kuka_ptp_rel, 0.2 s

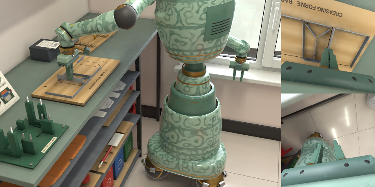R joints 34 -9 142 91 148 78 80, 3 -377 549, 1 1 -100, -87 -50 -1, 30. L joints 103 131 -114 102 105 -81 32, 125 645 859, 3 2 -100, -57 82 0, 1. Torso joints 314. Base. Camera -1242 1246 1652, 69 -50 -52, -59 -80 -2

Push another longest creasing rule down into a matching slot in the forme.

L: PTP_REL {A1 0.28, A2 -0.27, A3 -0.87, A4 -0.40, A5 -0.47, A6 0.75, A7 0.25}
L: GRIP(0.0)
